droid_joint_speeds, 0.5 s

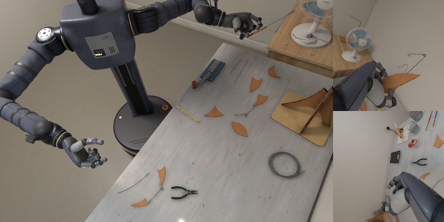R joints 84 40 -82 92 -87 19 -67, 657 -3 1176, 9 99 9, 84 -2 -55, 25, tips 15 19 124, 15 74 126, 6 43 74, -10 40 66, -22 39 59. L joints 112 131 -91 140 22 -76 141, 311 627 1203, 88 36 -30, 36 -93 -4, 24, tips 17 -20 107, 17 -73 108, 6 -45 63, -10 -43 56, -22 -42 51. Torso joints 707. Camera 980 249 1820, -55 -3 -84, 17 98 -14

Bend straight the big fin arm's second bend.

[0.00, 0.00, 0.00, 0.00, 0.00, 0.00, 0.00, 0.74, 0.000, 0.000, 0.000, 0.000, 0.000, 0.000, 0.000, 0.000, 0.000, 0.000, 0.000, 0.000, 0.000, 0.000, 0.000, 0.01, 0.21, -0.06, -0.10, -0.27, 0.23, 0.01, 0.91, 0.000, 0.000, 0.000, 0.000, 0.000, 0.000, 0.000, 0.000, 0.000, 0.000, 0.000, 0.000, 0.000, 0.000, 0.000, 0.000]
